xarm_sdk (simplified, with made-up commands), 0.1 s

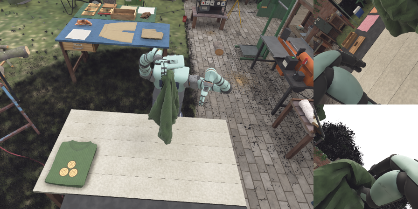R 664 3 667, 81 30 -50, 47 18 86, 3, tips 15 37 101, 18 53 106, 2 52 106. L 501 276 355, 6 -4 -100, -99 10 -7, 81, tips 13 10 103, 18 -89 104, 3 -90 105. Base. Camera 1564 105 1372, -68 -10 -73, -19 98 4
right.set_servo_cartesian([664.0, 3.0, 667.0, 120.2, 0.4, 110.7])
right.set_gripper_position(34)
right.move_thumb(15.5, 36.9, 101.4)
right.move_index(17.7, 53.2, 106.2)
right.move_middle(2.1, 52.1, 106.1)
left.set_servo_cartesian([501.4, 276.0, 354.8, -176.1, -1.9, -96.1])
left.set_gripper_position(850)
left.move_thumb(12.7, 10.3, 103.3)
left.move_index(17.8, -89.0, 104.3)
left.move_middle(3.5, -89.5, 105.2)
base.move(0.0, 0.0, 0.0)

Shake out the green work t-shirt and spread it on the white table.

right.set_servo_cartesian([653.2, 2.1, 686.3, 116.8, 0.2, 111.7])
right.set_gripper_position(0)
right.move_thumb(18.9, 67.1, 81.2)
right.move_index(16.4, 23.2, 90.6)
right.move_middle(3.9, 36.0, 97.9)
left.set_servo_cartesian([506.2, 281.6, 348.5, -173.4, -2.9, -99.7])
